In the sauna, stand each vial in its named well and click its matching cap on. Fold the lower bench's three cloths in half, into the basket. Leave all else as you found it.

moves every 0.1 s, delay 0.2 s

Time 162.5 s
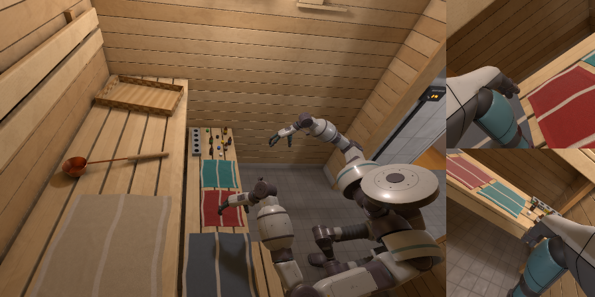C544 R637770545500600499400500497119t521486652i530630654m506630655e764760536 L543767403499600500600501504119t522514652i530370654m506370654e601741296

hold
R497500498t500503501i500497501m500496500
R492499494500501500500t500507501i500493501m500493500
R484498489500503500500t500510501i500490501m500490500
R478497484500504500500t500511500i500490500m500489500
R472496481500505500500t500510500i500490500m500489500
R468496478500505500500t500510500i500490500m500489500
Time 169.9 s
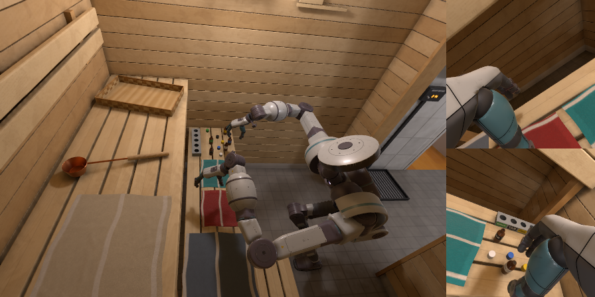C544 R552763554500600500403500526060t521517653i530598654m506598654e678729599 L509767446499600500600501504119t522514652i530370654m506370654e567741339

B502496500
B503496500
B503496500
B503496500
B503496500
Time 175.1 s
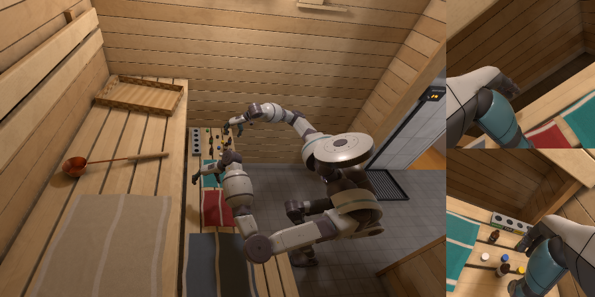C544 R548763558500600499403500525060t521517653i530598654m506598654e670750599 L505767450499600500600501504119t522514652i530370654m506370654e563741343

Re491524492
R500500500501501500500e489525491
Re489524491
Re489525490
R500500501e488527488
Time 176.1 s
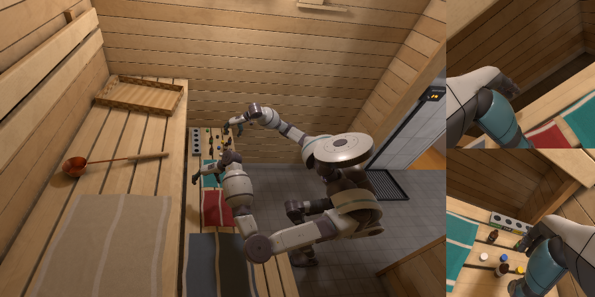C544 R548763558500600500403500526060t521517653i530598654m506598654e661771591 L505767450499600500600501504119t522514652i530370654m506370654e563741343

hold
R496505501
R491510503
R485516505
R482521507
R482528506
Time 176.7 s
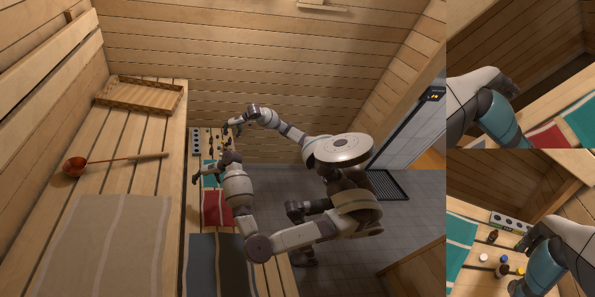C544 R545767560500600500403500526060t521517653i530598654m506598654e661771591 L505767450499600500600501504119t522514652i530370654m506370654e563741343

R486532505
R492530503
R497526501
R500518500
R501512500
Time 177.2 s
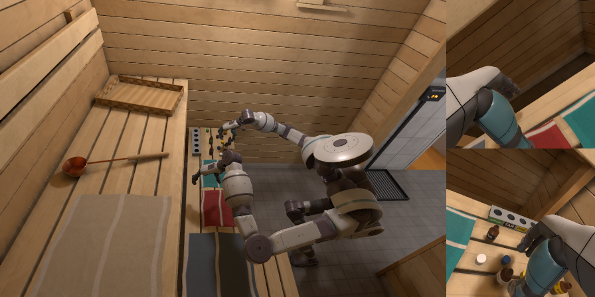C544 R539781562501600500403501526060t521517653i530598654m506598654e662776589 L505767450499600500600501504119t522514652i530370654m506370654e563741343

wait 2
R500500500
hold
R500501500t500502500i500498500m500499500
R500505499t500505500i500495500m500495500
R500511499t501508500m500498500e503509495
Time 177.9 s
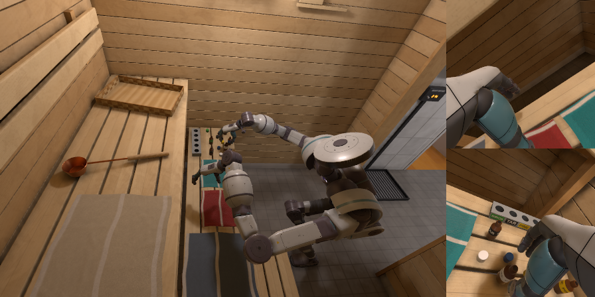C544 R539784562500600500403500526060t521517653i530598654m506598654e663778588 L505767450499600500600501504119t522514652i530370654m506370654e563741343

R500517499t500501500i500499500
R500519499t500501500i500499500m500498500
R500519499t500509499i500493499m500496499
R500518499t500501500i500499500m500499500
R500515499m500500501
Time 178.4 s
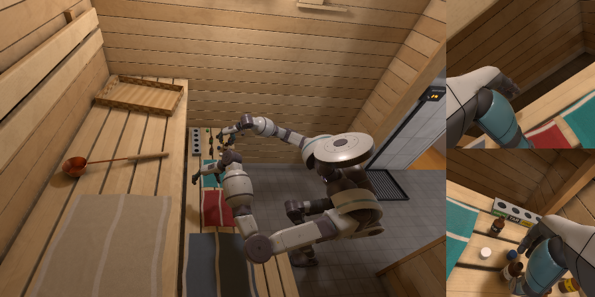C544 R539791561500600500403500526051t522522653i530594655m506594654e666782585 L505767450499600500600501504119t522514652i530370654m506370654e563741343

R500510499m500501501
R499504500
hold
R500500500
hold
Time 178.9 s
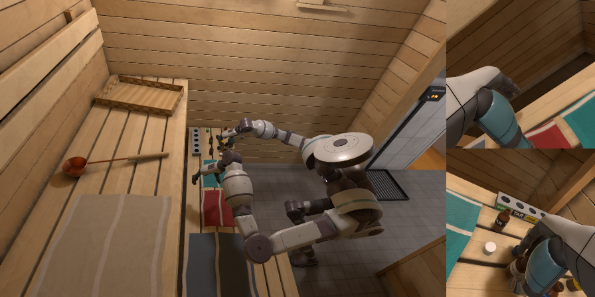C544 R539797561500600500403500526049t521523653i530593654m506594655e667784584 L505767450499600500600501504119t522514652i530370654m506370654e563741343

Rt500502500i500499500m500498500
R500499499t500505500i500495500m500494500
R501498499t500505500
Rt500505500i500495500m500494500
Rt500504500i500495500m500494500
Rt500504500i500495500m500494500
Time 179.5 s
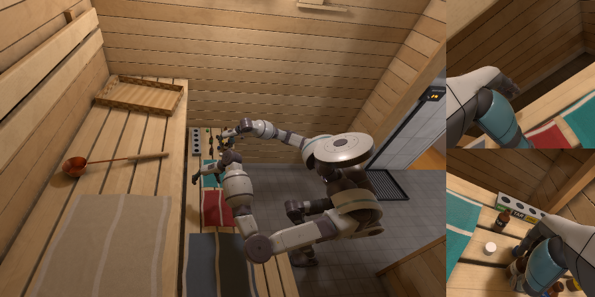C544 R539796561500600500403500526040t522528653i530588654m506588655e667784584 L505767450499600500600501504119t522514652i530370654m506370654e563741343

Rt500504500i500495500m500494500
Rt500504500i500495500m500494500
Rt500504500i500495500m500494500
Rt500504500i500495500m500494500
Rt500503499i500498499m500499499
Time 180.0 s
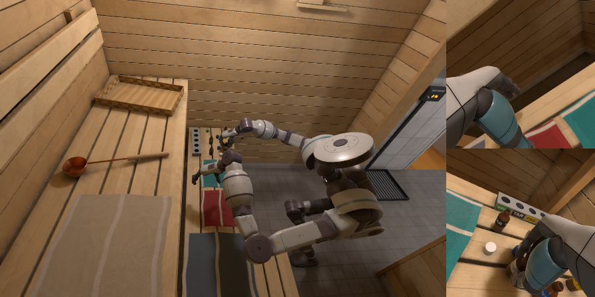C544 R539796561500600500403500526026t522533653i530581655m506579655e667784584 L505767450499600500600501504119t522514652i530370654m506370654e563741343

Rt500510497i500495498m500498498
Rt501517495i500491497m500496497
Rt501518495i500490497m500494497
Ri500489497
Rt501516496
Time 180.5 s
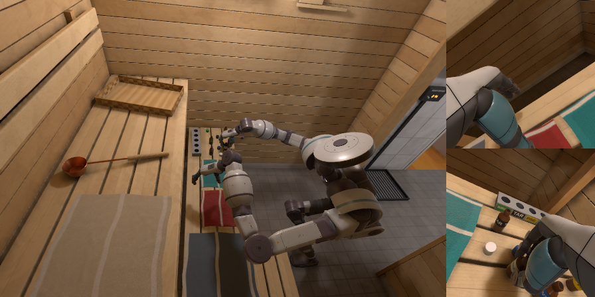C544 R539796561500600500403500526023t522535653i530580654m506578654e667784584 L505767450499600500600501504119t522514652i530370654m506370654e563741343

hold
hold
R500493499
R500485499
R500474500
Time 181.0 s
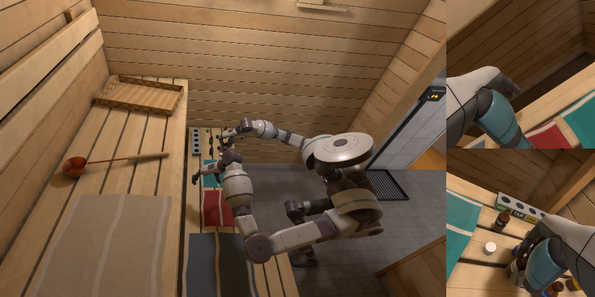C544 R539796560500600500403500526023t522535653i530579654m506577654e667784584 L505767450499600500600501504119t522514652i530370654m506370654e563741343

R500468500
R499462500
R497460502
R490465507
R482474512
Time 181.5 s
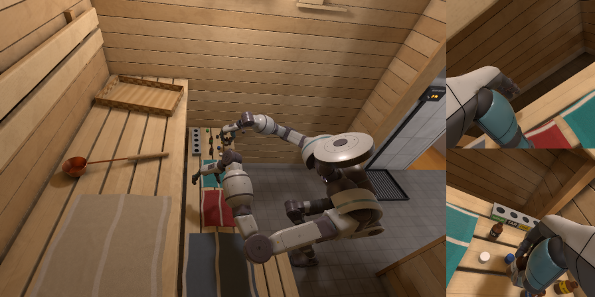C544 R538779561500600500403500526023t522535653i530579654m506577654e661776589 L505767450499600500600501504119t522514652i530370654m506370654e563741343

R474486518
R467494522
R463499525
R462500526e474495497
R461500526
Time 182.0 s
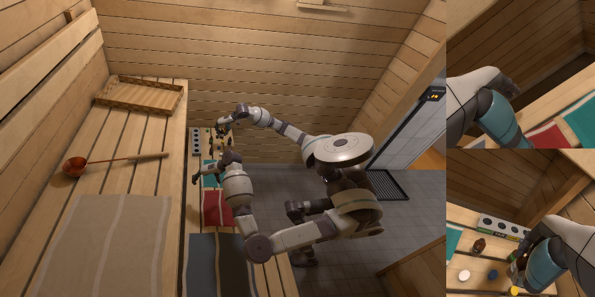C544 R525772570501600500403501526023t522535653i530579654m506577654e650766592 L505767450499600500600501504119t522514652i530370654m506370654e563741343

R461501526
R461500527
R461500526
R461500526
R461501526
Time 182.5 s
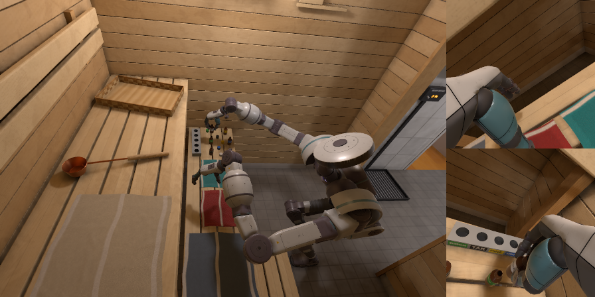C544 R505771583501600499403501526023t522535653i530579654m506577654e634764588 L505767450499600500600501504119t522514652i530370654m506370654e563741343

R461501526
R461501525
R462502525
R464505524502501501500
R472514518
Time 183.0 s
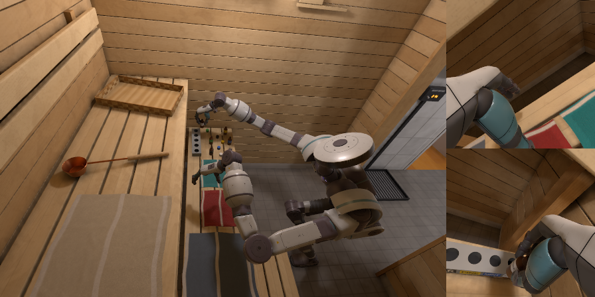C544 R486772597501600498403501525023t522535653i530579654m506577654e615762580 L505767450499600500600501504119t522514652i530370654m506370654e563741343

R482523511
R491528506
R497527502
R500520500
R500512499
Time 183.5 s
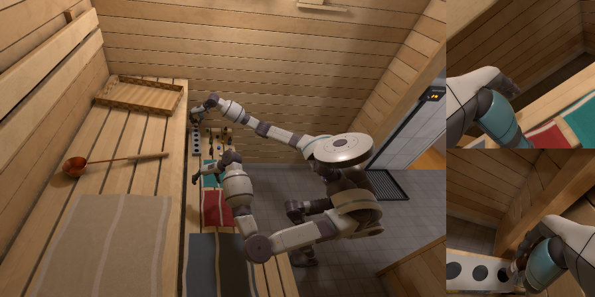C544 R477782602501600500403501526023t522535653i530579654m506577654e608763575 L505767450499600500600501504119t522514652i530370654m506370654e563741343

R500506499500500501500
hold
hold
hold
R500501499
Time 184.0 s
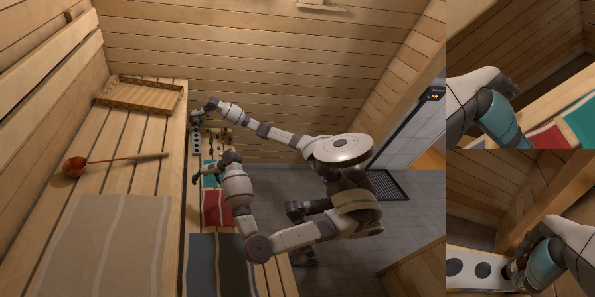C544 R477785602500600500403500526023t522535653i530579654m506577654e610765575 L505767450499600500600501504119t522514652i530370654m506370654e563741343

R499502498
R499504497
R499504497
R500504498
R500504499
Rt502517496i499489497m501495499
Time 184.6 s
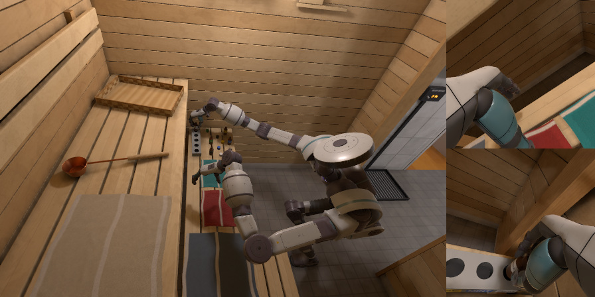C544 R477787601500600500403500526023t522535653i530579654m506577654e610766575 L505767450499600500600501504119t522514652i530370654m506370654e563741343

hold
hold
hold
R501501501
R501503501
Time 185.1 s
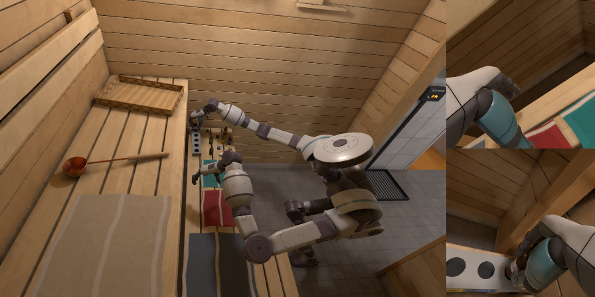C544 R477788601500600500403500526023t522535653i530580654m506578655e610766575 L505767450499600500600501504119t522514652i530370654m506370654e563741343

R501506500
R500507500
R500508500
R500508500
R500508500
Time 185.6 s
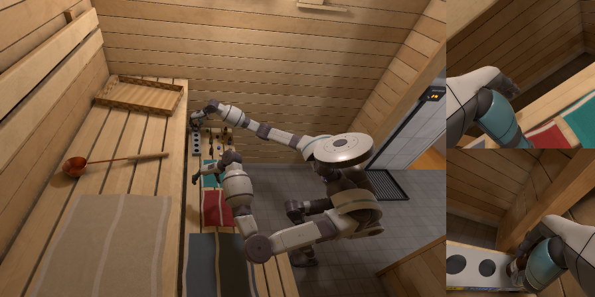C544 R477791601500600500403500526023t522535653i530580654m506578655e610767575 L505767450499600500600501504119t522514652i530370654m506370654e563741343

R500508500
R500506500
R500505500
hold
hold
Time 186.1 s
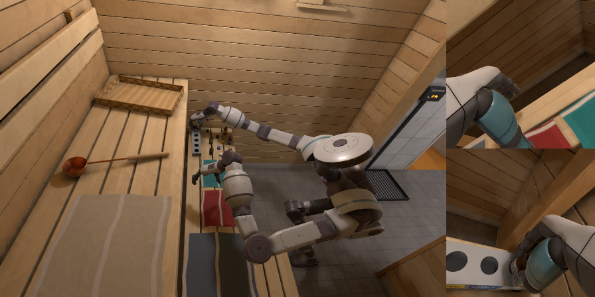C544 R477794601500600500403500526023t522535653i530580654m506578655e611768574 L505767450499600500600501504119t522514652i530370654m506370654e563741343

hold
Rt501508498i499494498m500497499
Rt501500500i500499500m500499500
Rt500499500i500501500m500501500
hold
Rt499500500i500501500m500502500
Rt500499500i500501500m500502500
